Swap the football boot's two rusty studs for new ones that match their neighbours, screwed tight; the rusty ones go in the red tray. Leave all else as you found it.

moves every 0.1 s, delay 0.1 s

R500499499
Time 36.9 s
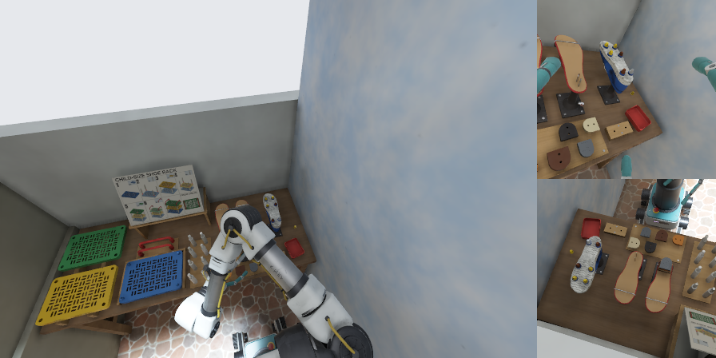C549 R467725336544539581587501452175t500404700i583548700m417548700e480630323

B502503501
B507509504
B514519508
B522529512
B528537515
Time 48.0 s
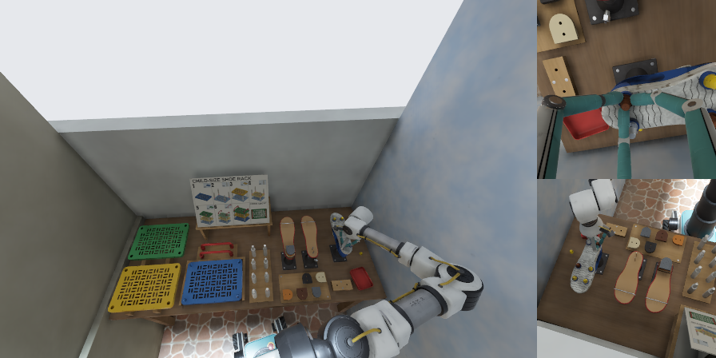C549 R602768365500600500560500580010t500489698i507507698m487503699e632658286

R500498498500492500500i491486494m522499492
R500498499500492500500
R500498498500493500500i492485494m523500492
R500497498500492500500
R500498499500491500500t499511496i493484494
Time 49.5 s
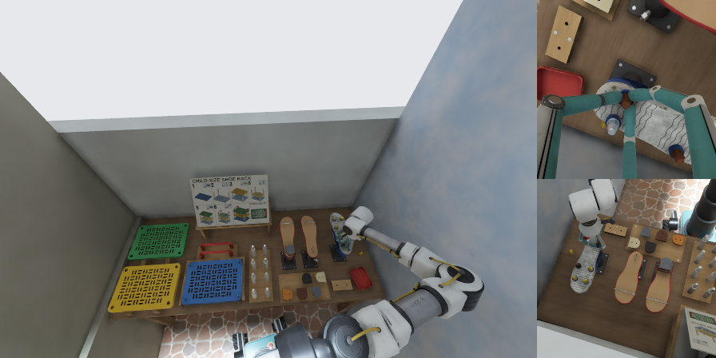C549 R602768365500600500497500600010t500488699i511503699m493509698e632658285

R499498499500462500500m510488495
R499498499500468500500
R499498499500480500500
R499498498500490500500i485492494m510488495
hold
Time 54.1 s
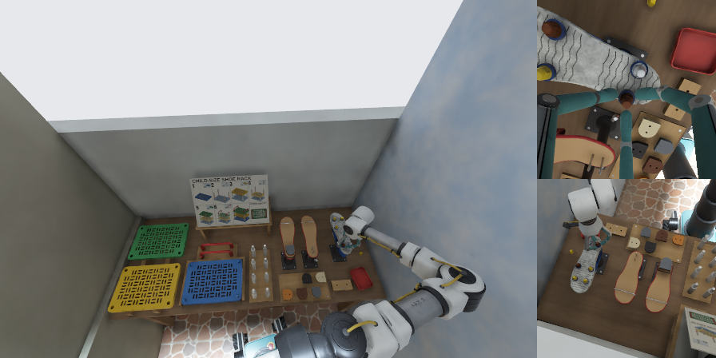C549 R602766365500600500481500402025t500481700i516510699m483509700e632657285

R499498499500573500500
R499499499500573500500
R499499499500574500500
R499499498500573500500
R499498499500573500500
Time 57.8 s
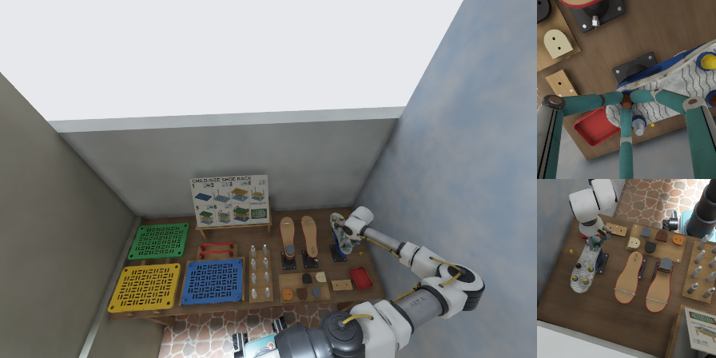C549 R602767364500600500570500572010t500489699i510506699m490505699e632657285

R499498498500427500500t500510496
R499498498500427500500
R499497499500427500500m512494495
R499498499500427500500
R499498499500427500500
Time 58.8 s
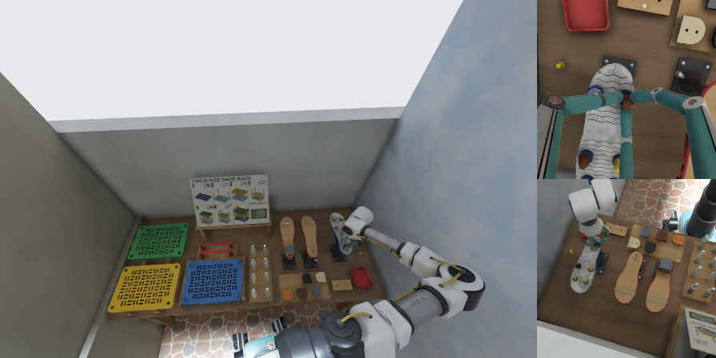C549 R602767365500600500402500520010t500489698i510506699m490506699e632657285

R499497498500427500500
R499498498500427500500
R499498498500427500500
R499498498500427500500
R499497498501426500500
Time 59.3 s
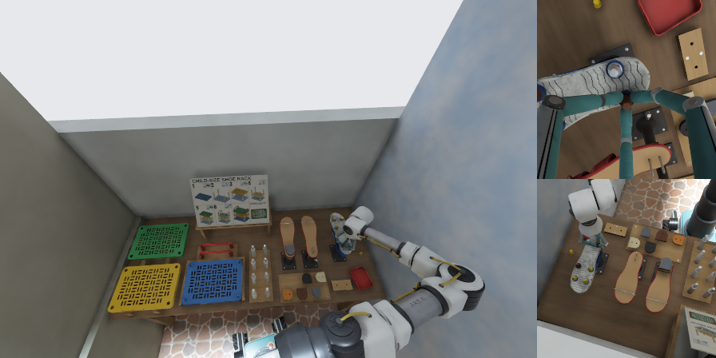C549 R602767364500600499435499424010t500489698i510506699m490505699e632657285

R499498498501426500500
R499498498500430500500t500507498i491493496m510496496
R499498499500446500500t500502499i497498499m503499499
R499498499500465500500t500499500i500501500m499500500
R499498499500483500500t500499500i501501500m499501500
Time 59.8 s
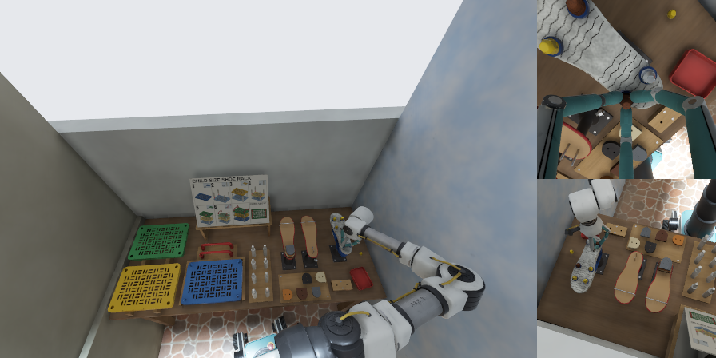C549 R602767365500600500530500405011t500488699i510506699m489506699e632657286

R499498498t500498500i502500500m499501500
R499498498500498500500t500498500i502500500m499502500
Rt500497500i503501500m497502500
Rt500497500i503502500m497502500
Rt500497500i503502500m497502500
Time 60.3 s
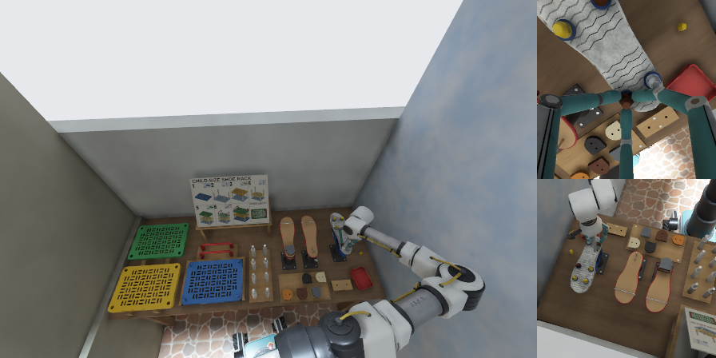C549 R602767365500600500545500410017t500485699i513508699m487508699e632657285

R499498499500507500500i502501500
R499497499500520500500t500498500
R499496499500537500500i501500500
R499496498500553500500t500499501
R499496498500565499500
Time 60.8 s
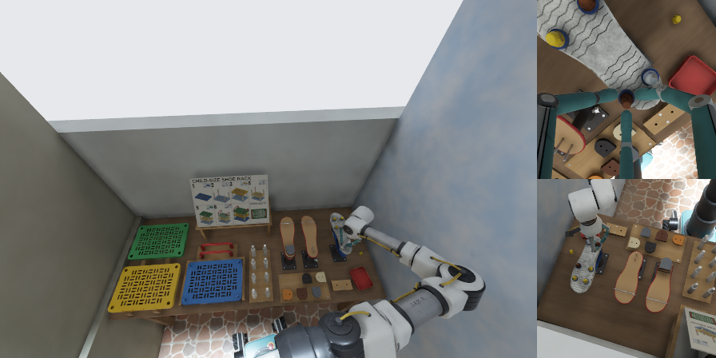C549 R602767365500600500527500404025t500481699i516509699m484509699e632656285

R499497499500570499500
R499498499500573499500
R499499499501573500500
R499499499501573500500
R500498499500573500500
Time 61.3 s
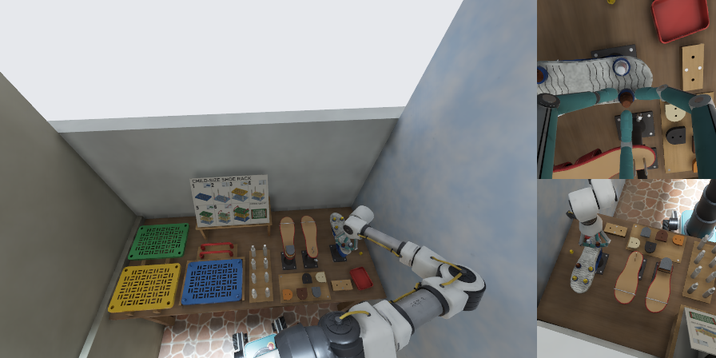C549 R602766365500600500434500425025t500480700i516509699m484509699e632656285

R499498499500573500500
R499498499500573500500
R499499498500573500500
R499499498500573500500
R499499498500573500500
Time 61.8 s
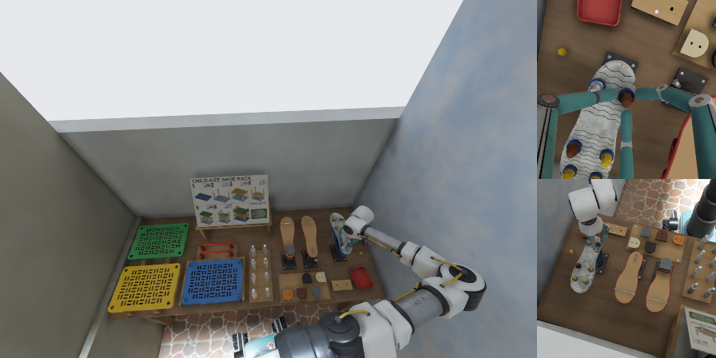C549 R602766365500600500402500522025t500480700i516509699m484509699e632656285

R499498499500573500500
R499498499500573500500
R499498499500573500500
R499499498500573500500
R499499499500573500500
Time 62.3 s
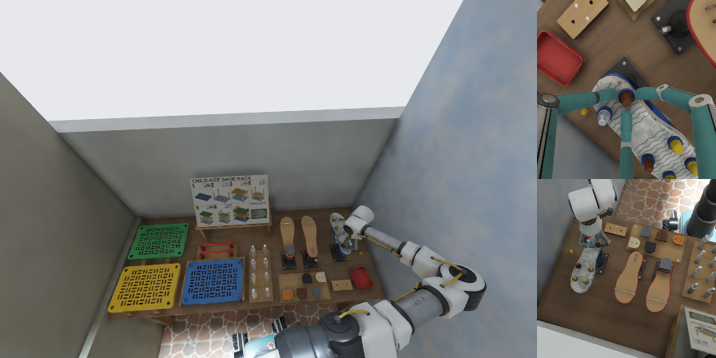C549 R602766365500600500472500596025t500480700i516509699m484509699e632656285

R499499499500573500500
R499498499500573500500
R499499498500573500500
R499500498500573500500
R499501498500573499500
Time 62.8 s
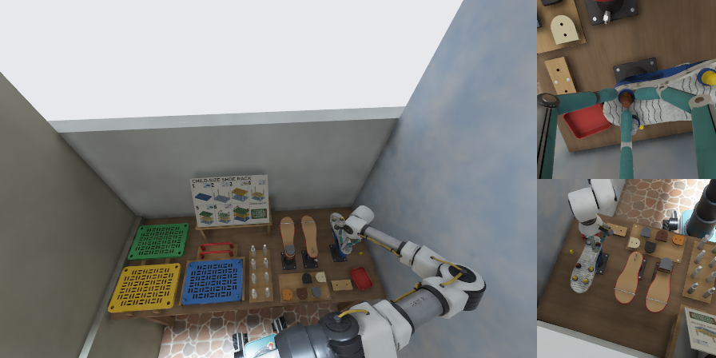C549 R602766365500600500571501571025t500480700i516509699m484509699e632656285

R499501499500573499500
R499501499500563499500t500506500i496498501m503498501
R499500499501545500500
R499499499501525500500t500506500i496498500m504498500
R500498498501511500500t500504500i496497500m505497500
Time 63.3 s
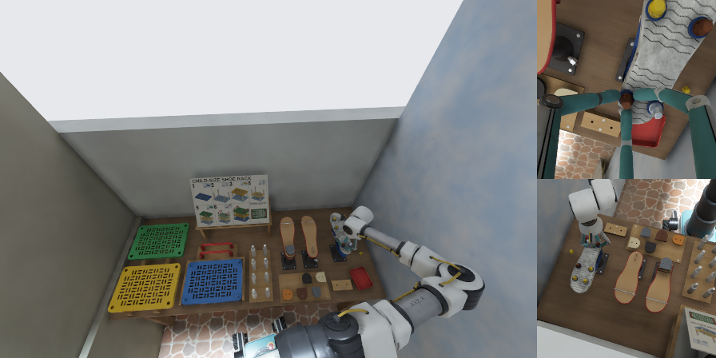C549 R602767365500600499599500483018t500485700i514508700m486508700e632656286

R500498498500504500500t500505499i493496498m506497498
Rt500508497i489494496m510494496
Rt500511495i487493494m512493494
Rt500509496i489494495m510494496
R499498499500498500500t500510496i487493494m511494495
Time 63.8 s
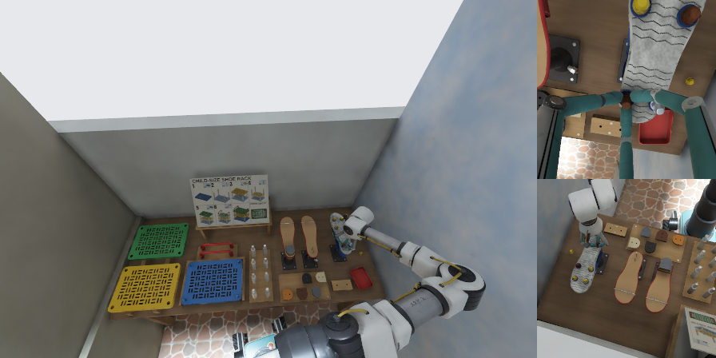C549 R602767364500600500596500473010t500489699i510505699m490506699e632656285

R499498499500487500500i487493495
R499498499500472500500
R499498498500454500500
R499498498500440500500
R499498498500432500500
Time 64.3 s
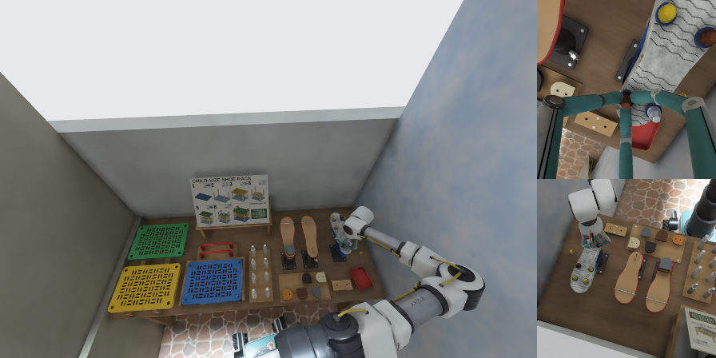C549 R602767365500600500600500508010t500489699i509506699m489505699e632656286

R500498498500428500500i489491495m513494496
R500498498501427500500
R500498498501427500500
R499498499500427500500
R499498499500427500500
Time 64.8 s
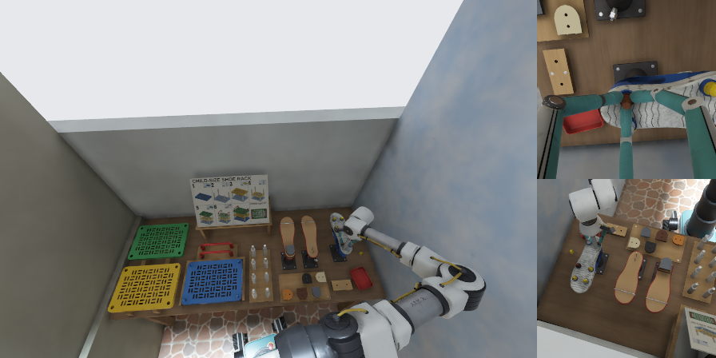C549 R602767364500600500543500590010t500489699i510506699m490505699e632656285

R499498499500427500500
R499498499500427500500
R499498499500426500500
R499498499500426500500
R499498499500427500500
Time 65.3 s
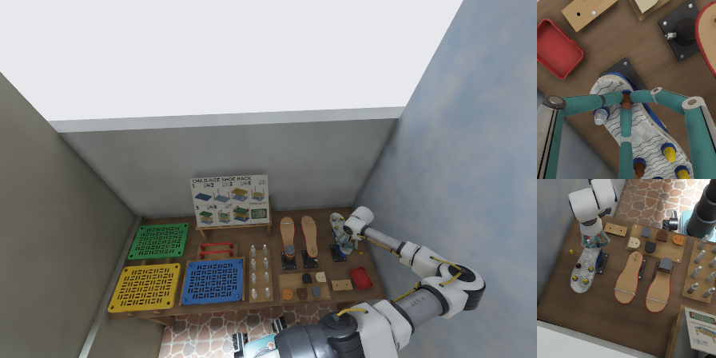C549 R602767365500600500441500581010t500489699i510506699m490505699e632656286

R499498499500427500500
R499498499500427500500
R499498498500427500500
R499498498500427500500
R499498498501427500500t500510497i489490495m513494495
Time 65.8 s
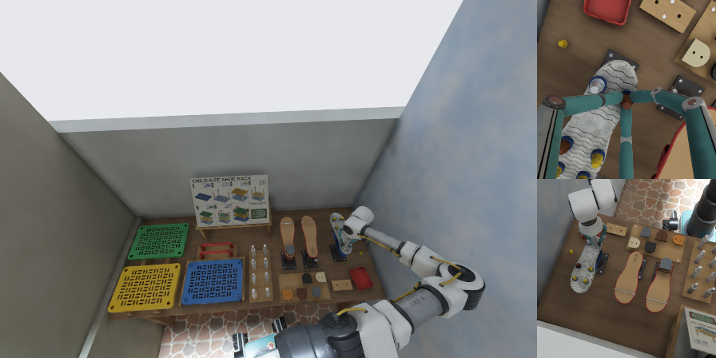C549 R602767365500600500401500488010t500489699i510506699m490505699e632656286

R499498499501426500500
R499498498500426500500
R499498499500427499500
R499498499500427500500
R499498499500427500500
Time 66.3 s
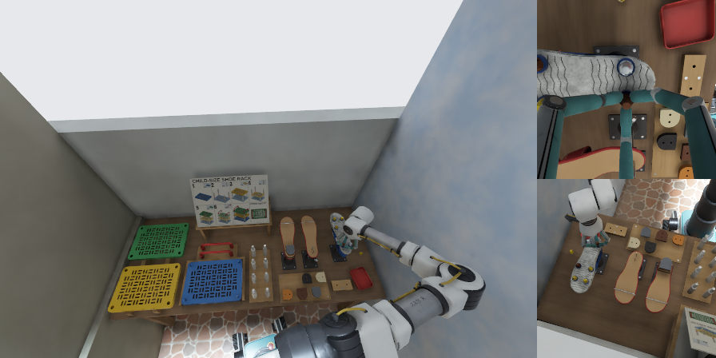C549 R602767365500600500463500407010t500489699i510505699m490505699e632656286

R499498498500430500500t500508497i491493496m509495496
R499498498501446500500t500503499i497498499m503498499
R499498498501465500500t500499500i501500500m499500500
R499498498500482500500t500499500i501500500m499501500
Rt500498500i502500500m499501500
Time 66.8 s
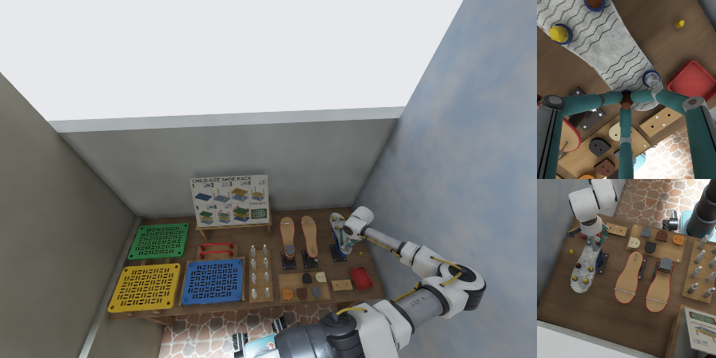C549 R602767365500600500542500409013t500487699i511506699m488505699e632656286

R499499499500498500500t500498500i502501500m498502500
Rt500495500i504502500m496503500
Ri504503500m496503500
hold
R499498499500507500500
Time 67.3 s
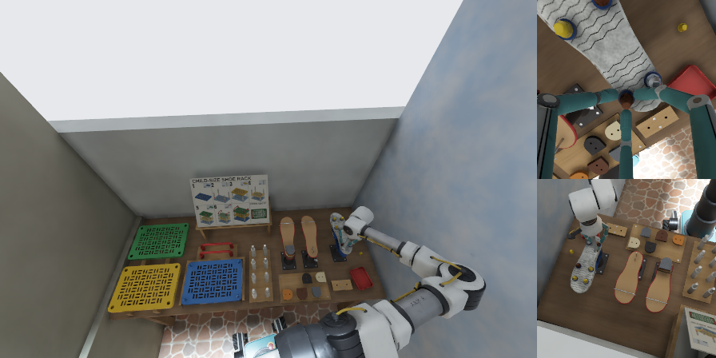C549 R602767365500600500545500411024t500481699i516509699m484509699e632656286

R499497499500519500500
R499496499500536500500
R499495498500553500500
R499496498500565500500
R499497498500570500500
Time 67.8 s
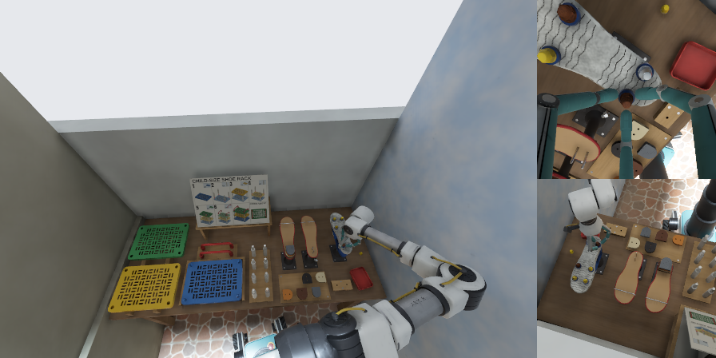C549 R602766365500600500502500400025t500481699i517509699m483509699e632655286

R499498499500572500500
R499498499500572500500
R499498499500572500500
R499499499500572500500
R499499499500572500500
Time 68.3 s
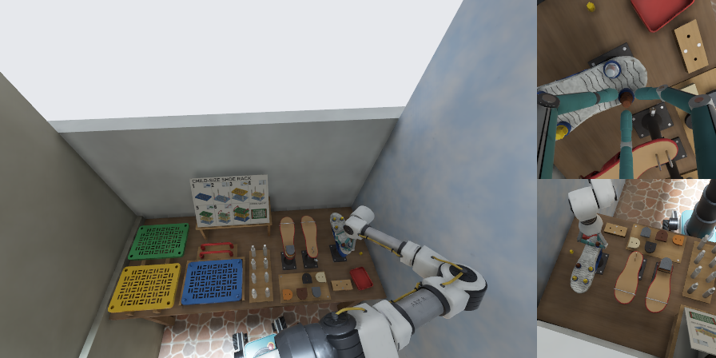C549 R602766365500600500415500448025t500481699i517510699m483509699e632655285

R500499499500573500500
R500499498500573500500
R499498498500573500500
R499498498500572500500
R499498499500572500500
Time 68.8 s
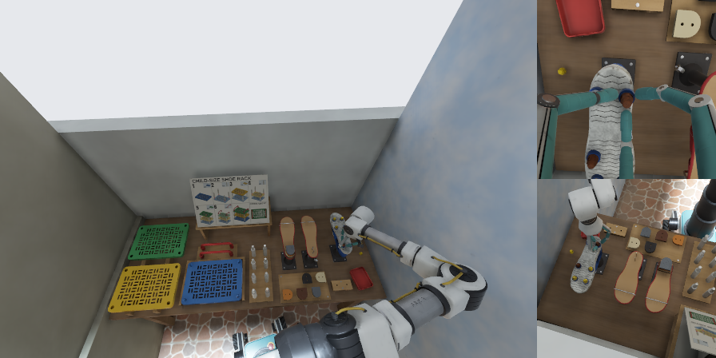C549 R602766365500600500413500549025t500481699i517510699m483509699e632655285

R499498499500572500500
R499499499500572500500
R499499499500572500500
R499499499500573500500
R499498499500573500500
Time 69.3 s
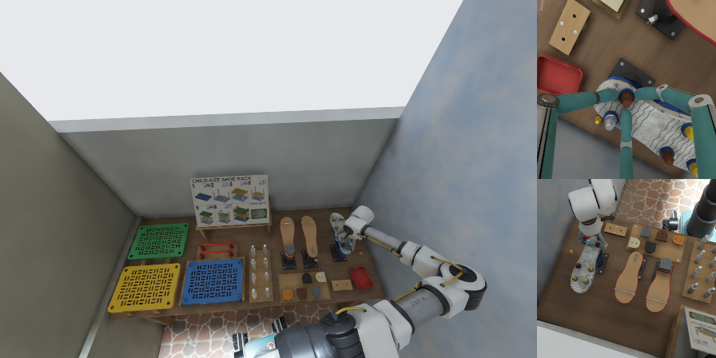C549 R602766365500600500500500600025t500481699i517510699m483509699e632655286

R499498498500573500500
R499499498500572500500
R499500498500572500500
R499501499500572500500
R499502499501572500500
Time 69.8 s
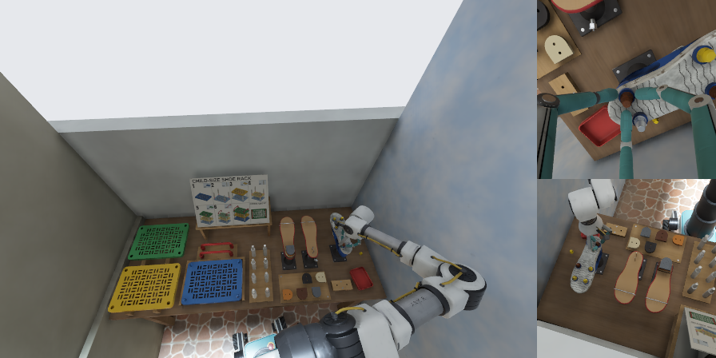C549 R602766365500600499587500549025t500481699i517510699m483509699e632655286

R499501499501562500500t500504500i496498500m504498500
R499500498500544500500
R499499499500525500500t500504500i496498500m504498500
Rt500504500i496497500m504498500
R499498499t500501500i498499500m502499500
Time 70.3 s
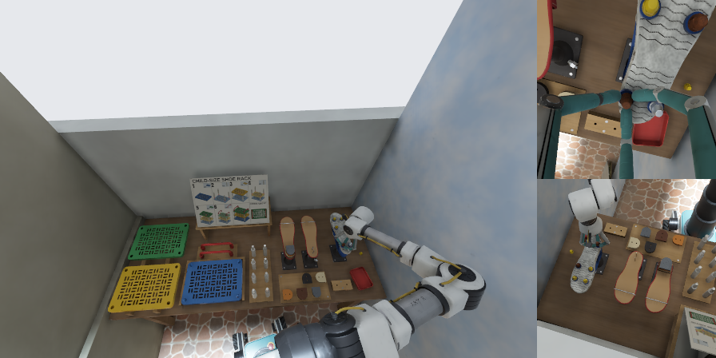C549 R602767365500600500598500481015t500486699i512507699m488507699e632656286

R499498498500501500500t500505498i493496497m507496497
Rt500509497i488493495m512493495
Rt500510497i487492495m513493495
R499498499500498499500t500509497i487493495
R499498499500487499500
R499498499500473500500
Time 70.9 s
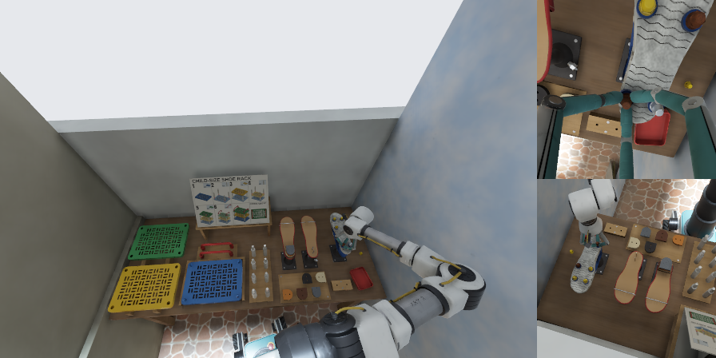C549 R602767365500600500598500480010t500489699i510506699m490506699e632656286

R499498498500455500500
R499498498500441500500
R499498498500432500500
R500498498500429500500
R500498498500428500500
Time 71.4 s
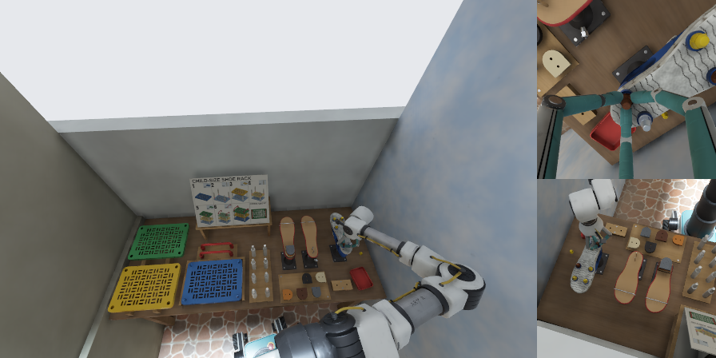C549 R602767364500600500586500551010t500489698i509506699m490505699e632656286

R500498498500428500500i489491495m513494495
R499498499500427500500
R499498499500427500500
R499498499500427500500
R499498499500428500500
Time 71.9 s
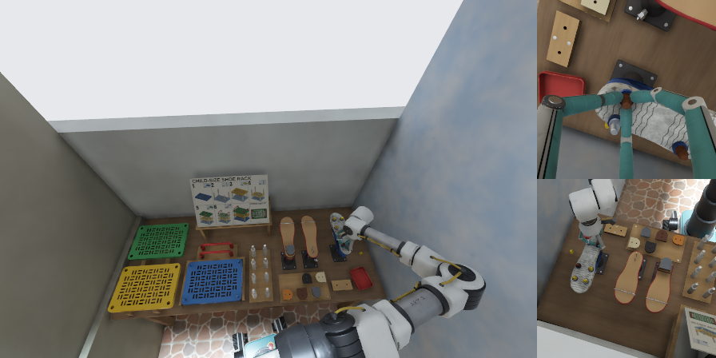C549 R602767365500600500498500600010t500489698i510506699m490506699e632656286

R499498499500428500500
R499498499500428500500
R499498498500427500500
R499498498500427500500
R499498499500427500500
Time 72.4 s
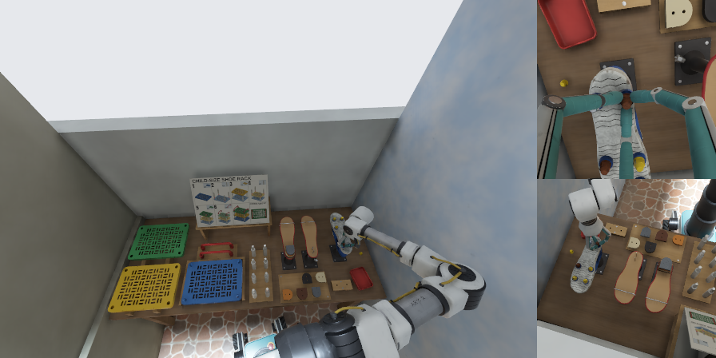C549 R602767365500600500412500547010t500489698i510506699m490506699e632655286

R499498499500428500500
R499498499500428500500
R499498498500428500500
R499498498500427500500
R499498498500427500500
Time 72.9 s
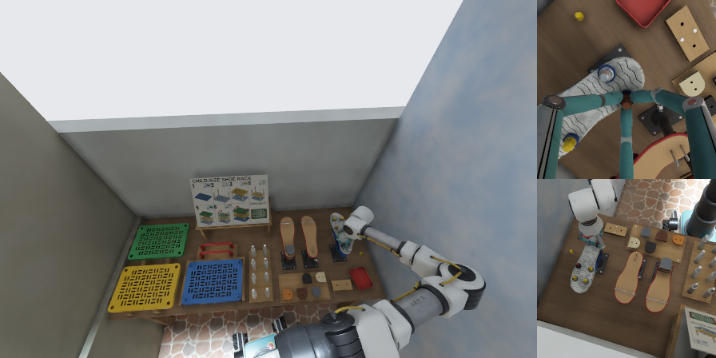C549 R602767365500600500416500446010t500489698i510506699m490506699e632656286

R499498499500427500500
R499498499500428500500
R499498498501428500500
R499498498501431500500t500506498i491494496m510496496
R499498498501446500500t500502499i497498499m503499499
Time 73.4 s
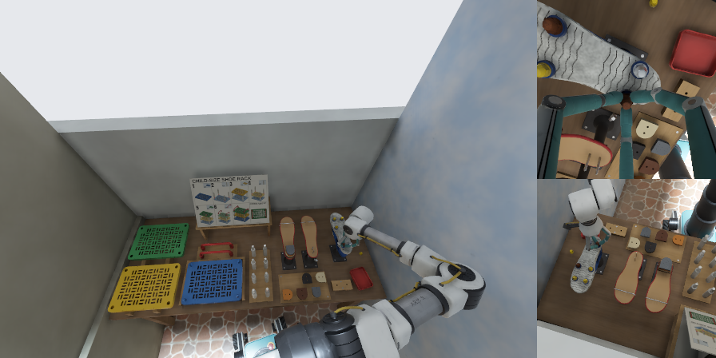C549 R602767364500600500505500400010t500489699i510506699m490506699e632656286

R499498499500465500500t500499500i501500500m499500500
R499498499500483500500t500499500i501501500m499501500
Rt500499500i502501500m499501500
Rt500498500i502501500m498502500
Rt500496500i503501500m497502500
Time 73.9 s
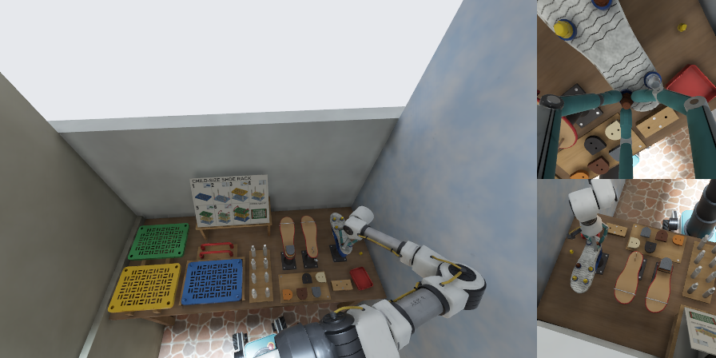C549 R602767365500600500545500411015t500486699i512507699m488506699e632655286

Ri504502500m497502500
Rt500497500m497502500
R499498499500507500500
R499497499500519500500
R499496499500536500500
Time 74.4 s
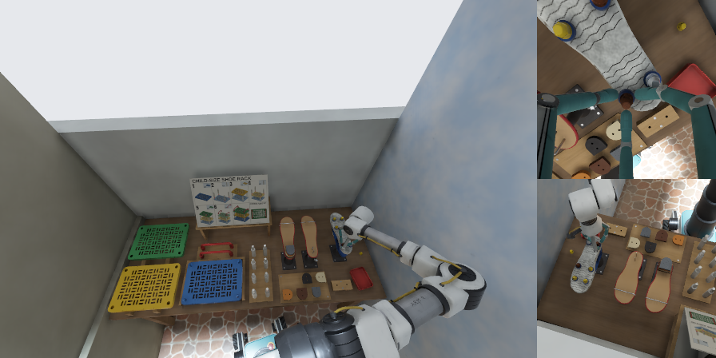C549 R602767365500600500541500409024t500481699i516509699m484509699e632655286

R499496498500553500500
R499496498500565500500
R499497498500571500500t500499500
R500498499500573500500
R500498499500573500500
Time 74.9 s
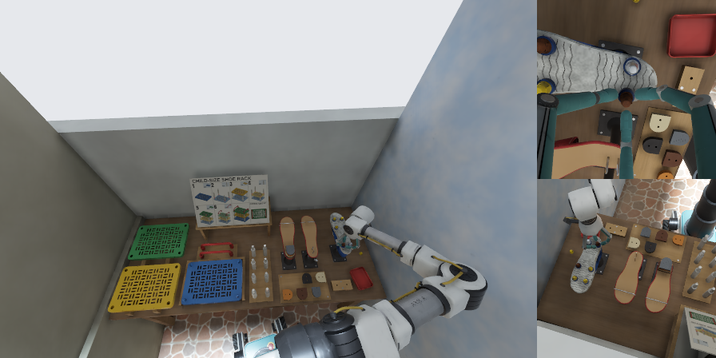C549 R602766365500600500461500408025t500481699i516509699m483509699e632654286

R500499499500573500500
R499499498500573500500
R499499498500573500500
R499498499500573500500
R499498499500573500500
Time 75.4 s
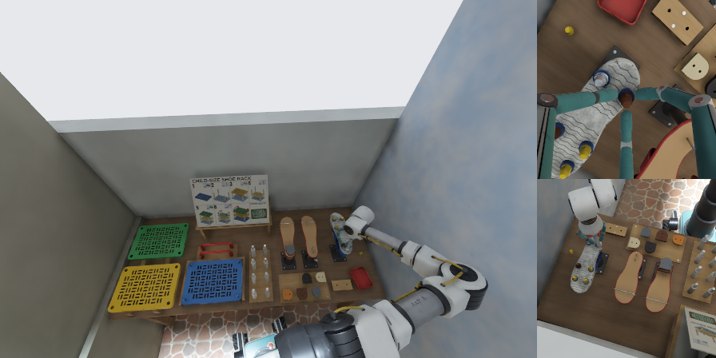C549 R602766365500600500401500489025t500480699i516509699m483509699e632654286

R499498499500573500500
R499499498500573500500
R499499498500573500500
R499499498500573500500
R499498499500573500500
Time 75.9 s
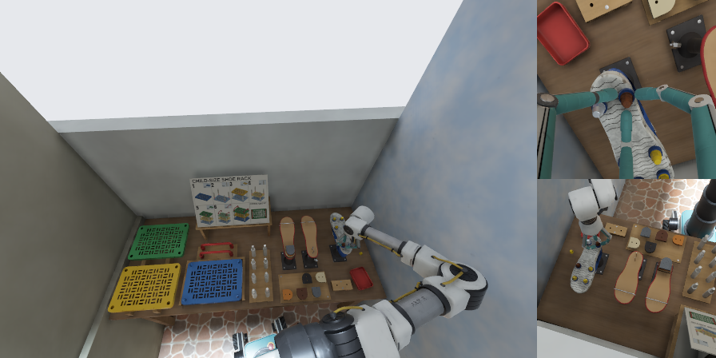C549 R602766365500600500443500582025t500480699i516509699m483509699e632654286

R499498499500573500500
R499498499500573500500
R499499499500573500500
R499499499500573500500
R499499499500573500500
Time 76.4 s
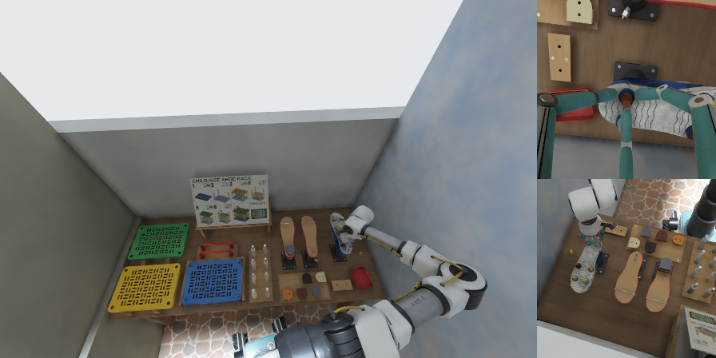C549 R602766365500600500544500590025t500480699i516509699m483509699e632655286

R499500499500573500500
R499501498501573500500
R499501498501573500500
R499501498500563500500t500504500i496498500m504498500
R499500499500545500500t500509500
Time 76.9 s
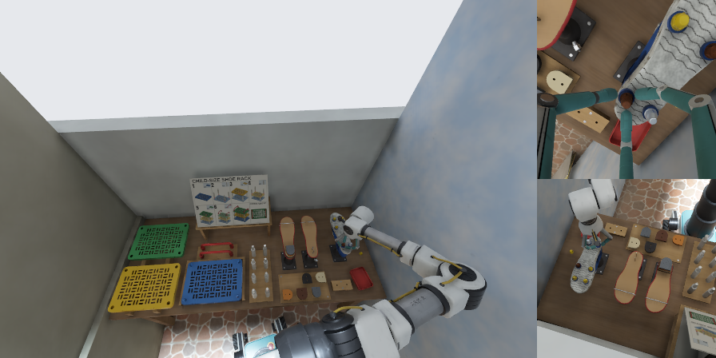C549 R602766365500600500600500505025t500481699i516509699m484509699e632655286

R499499499500525500500t500503500i496498500
R499499499500511500500t500503500i496498500m503498500
Rt500499500i497498500m503498500
Ri499499500m501500500
Rt500504499i494496498m505497498
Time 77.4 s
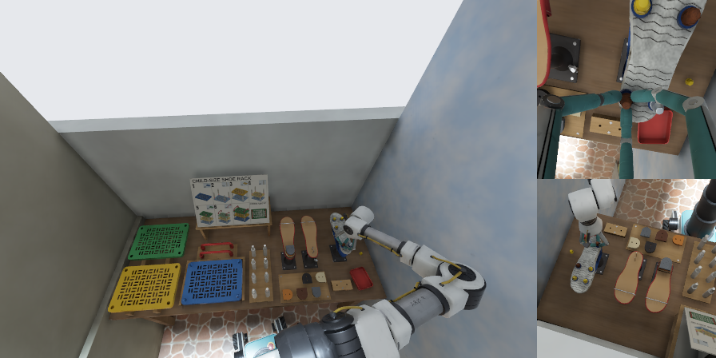C549 R602767365500600500597500474012t500487699i510506699m489506699e632655286

Rt500504499
Ri495497498
Rt500504499i494496497m506497498
Rt500505498i492496496m507496497
Ri491495496m508496497
Rt500505498
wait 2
R498498499500487500500
R498498499500472500500
R498498499501453500500
R499498498501440500500
